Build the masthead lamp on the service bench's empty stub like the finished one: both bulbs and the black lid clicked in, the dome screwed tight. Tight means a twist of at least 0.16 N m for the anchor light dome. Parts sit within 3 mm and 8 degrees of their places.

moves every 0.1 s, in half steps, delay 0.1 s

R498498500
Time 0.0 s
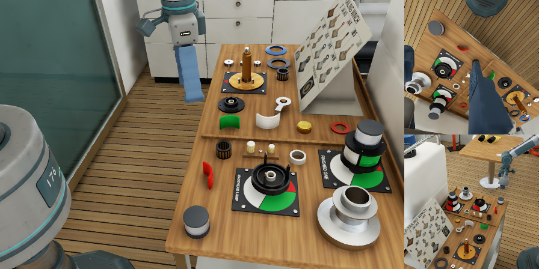C540 R484587401500600501482500598090e403473390

R498502500
R498514500e504518501
R498530500e504536499
R496546499e504550501
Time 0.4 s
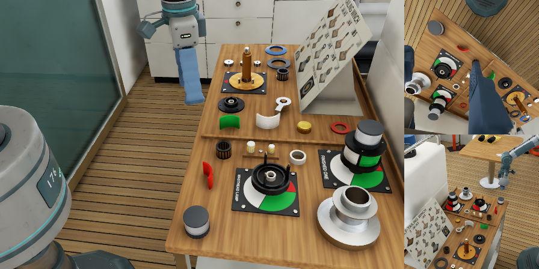C540 R484589401500600501482500598090e403474390

R498554498e508552501
R498554498e508550501
R498546500e506548501
R498540500e502546502
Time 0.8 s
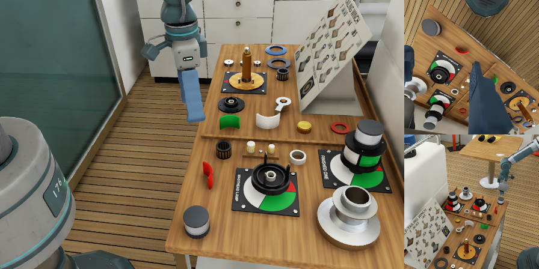C540 R484600401500600501482499598090e404484390

R498542500e502546502
R498542500e504548501
R498538500e502546500
R498526500e496542501
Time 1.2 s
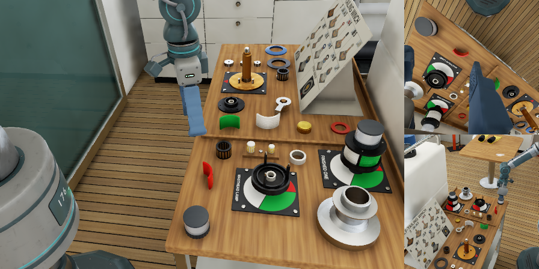C540 R484609401500600501482500598090e404493390

hold
hold
hold
hold
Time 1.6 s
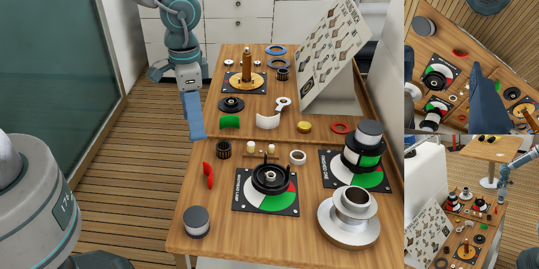C540 R484611401500600501482500598090e403498390

hold
R500500500500500500460
R511504506500498498460
R528510514501496494460
R555520528503492481460
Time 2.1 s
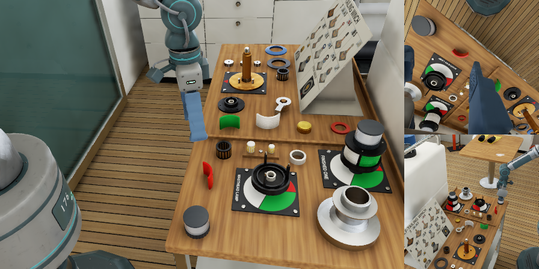C540 R485612402501600501482500598087e404498391

R581530538504488471470
R601542549503480469500
R610554554501476478500
R605568552497476494500
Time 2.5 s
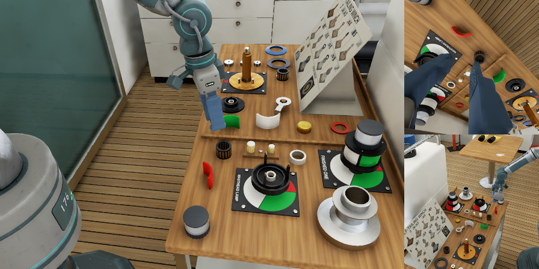C540 R499618409515599503474501597036e411502393

R592578546494478511500
R566580532494482523500
R538574520494488527500
R515554508497494519500
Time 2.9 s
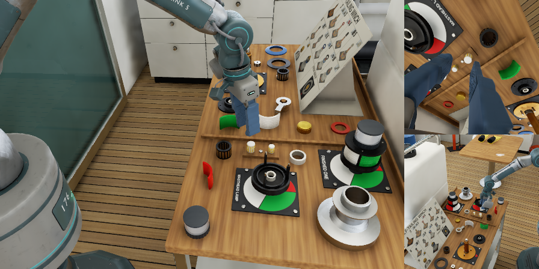C540 R519635418507600501459502591036e435524401

R505536503498498511500
R498516500
R498506500500500500500
hold
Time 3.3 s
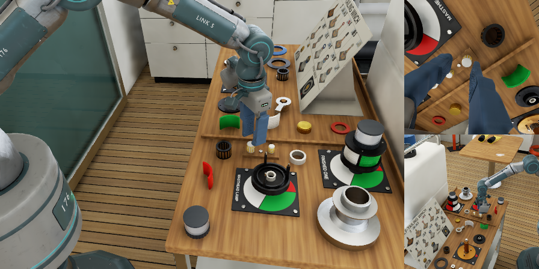C540 R520641419499600500457500590036e439529402

hold
hold
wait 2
R496494499
hold
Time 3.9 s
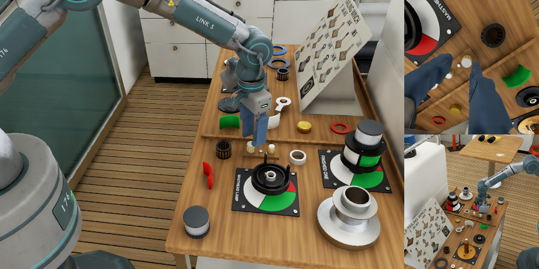C540 R520642419500600500457500590036e439529402

hold
hold
R498510502
R497524505
R496538503500498500500
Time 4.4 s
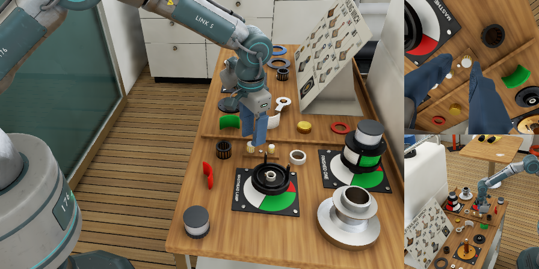C540 R520643419500600500457500590036e440530402

R498540500
R499534496
R499524494
R499510496
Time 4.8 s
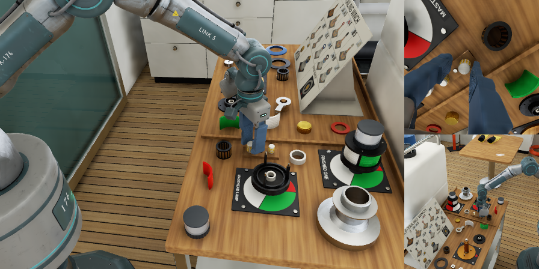C540 R520651419500600500456500590036e442533403

hold
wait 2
R498498498500500500473
hold
hold
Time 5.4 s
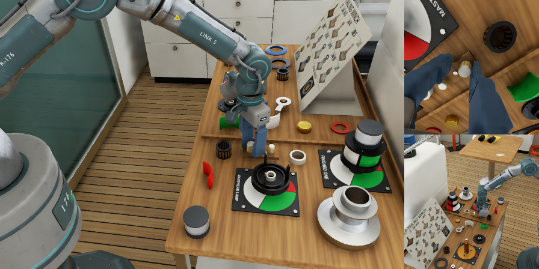C540 R520652419500600500456500590036e442534403

R498496500
hold
hold
R500490500
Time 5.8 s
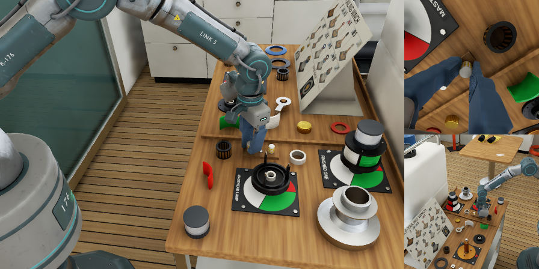C540 R520652419500600500456500590020e442534403

R500478498
R499452496502500498500
R501424492501500494500
R505400479502498489500
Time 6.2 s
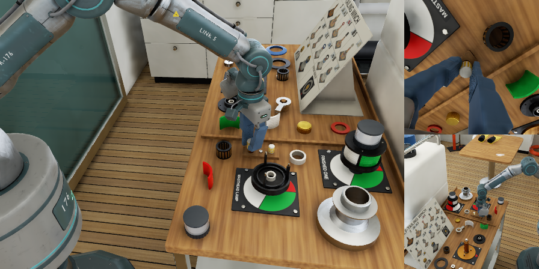C540 R520648419500600500456500590020e441532402

R508388460503494483500
R514392437503492481500
R518404412501490484500
R520432396499488494500
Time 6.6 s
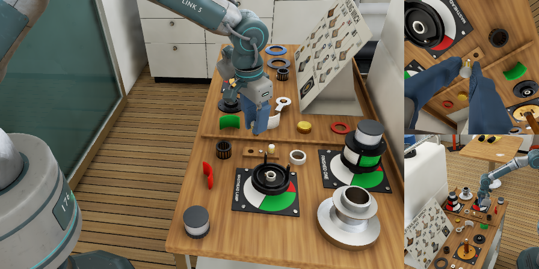C540 R523625410512599503453503588020e430517394

R520460383497484505500
R518492394496486515500
R511516415498490523500
R504536449498494523500
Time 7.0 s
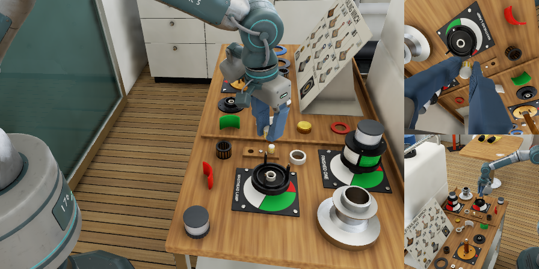C540 R526618390509600503445503583020e432518386

R500548476498496514500
R497550494
R496538501
R496522501
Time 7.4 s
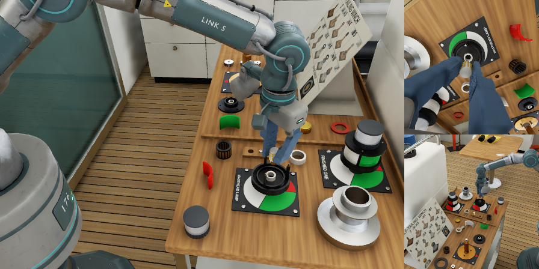C540 R528627383498600502442497582020e440527383

hold
R498500502
hold
hold
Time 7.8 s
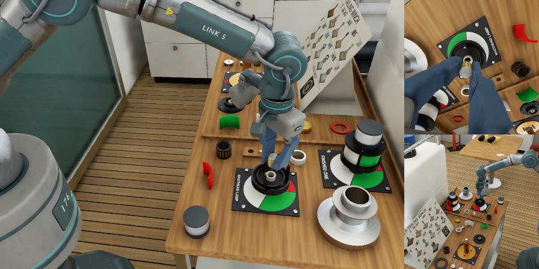C540 R527630383499600502442497582020e440528383

hold
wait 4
R496506503
R496516503
R496522503
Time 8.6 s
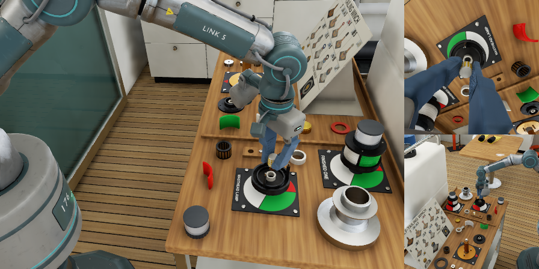C540 R527631383499600502442497582020e441528383

R496520503
R496516503
R496512503
R498512500
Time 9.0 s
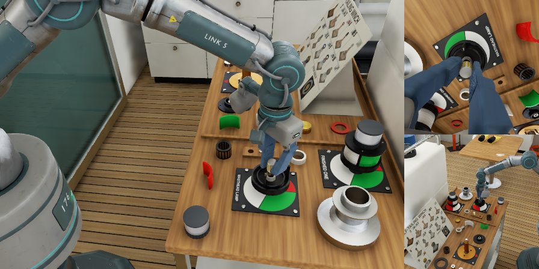C540 R527636384498600502442497582020e442530384

R498512500
R498512500
R498510500
hold
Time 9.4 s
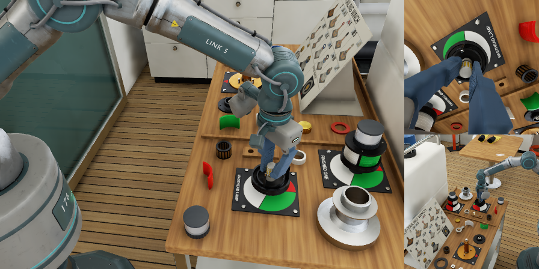C540 R527639384498600502442497582020e443531384

hold
R498508500
R498514500
R498520500
R498526500
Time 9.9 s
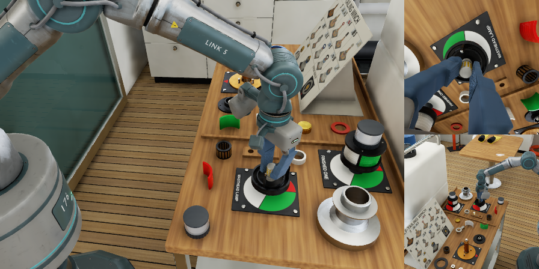C540 R527639384499600502442498582019e443532384

R498530500
R498532500
hold
hold
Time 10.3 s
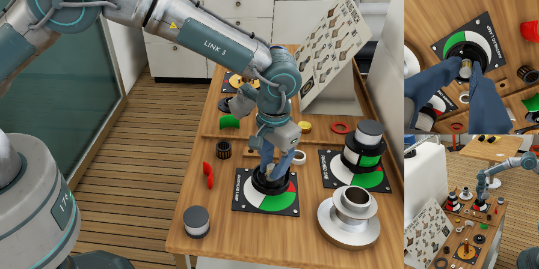C540 R527639384500600502442498582019e443532384

R498522500
R498510500
R498502500
R498494500
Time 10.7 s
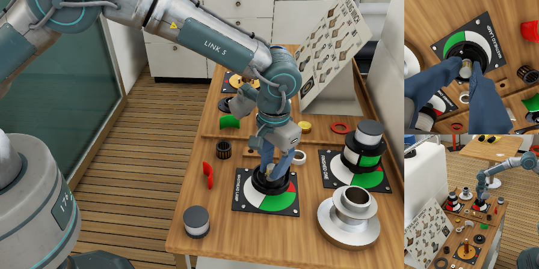C540 R527639384499600502442498582019e443532384

R498492500
hold
hold
R498490502502500500513
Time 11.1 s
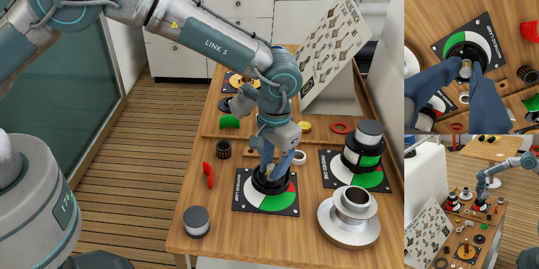C540 R527639384499600502442498582019e443531384

R496488503
R496476503
R496466501500500502500
R498450500
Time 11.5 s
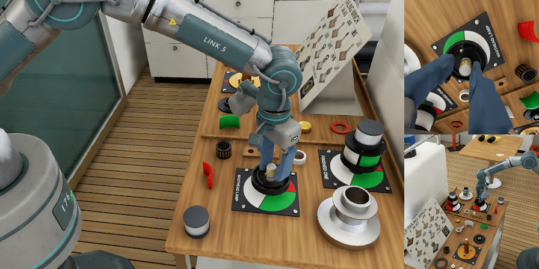C540 R527637384499600503442497582032e442530384

R496442503500498500500
R492450503499492494500
R483468507498484490500
R465480510497468482500
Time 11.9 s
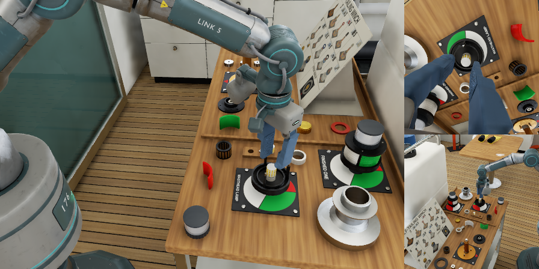C540 R526627384501600502440499580032e439526384

R450486514497452478500
R432492519495438481500
R423500522492430487500
R417508523489424494500
